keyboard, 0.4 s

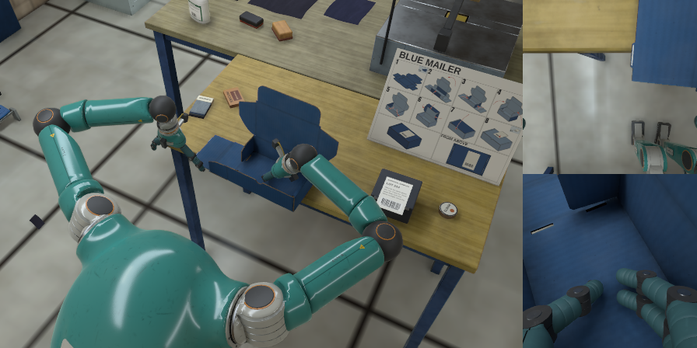R 23 1151 969, -32 82 47, 81 -1 58, 12, tips 0 -15 146, 12 14 146, -12 14 146. L -271 1139 1029, 3 99 15, 85 5 -52, 126, tips 0 88 138, 12 -87 139, -12 -87 139. Base. Camera 1976, -1 77 64, 100 1 0

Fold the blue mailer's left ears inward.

R> z7 L> d46 s2
